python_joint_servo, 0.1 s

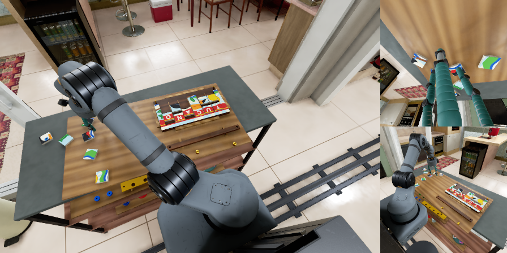R joints -51 24 49 78 -15 43 90, 636 344 84, 26 8 -96, -91 -30 -27, 71. Torso joints 823. Base. Camera 5 141 766, 52 -22 -82, -39 -92 0
arm.servo_j([-0.882, 0.420, 0.860, 1.365, -0.268, 0.754, 1.573])
arm.gripper.move(0.071)
torso.move(0.823)
base.move(0.000, 0.000, 0.000)

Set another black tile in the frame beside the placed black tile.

arm.servo_j([-0.903, 0.344, 0.988, 1.127, -0.369, 0.909, 1.769])
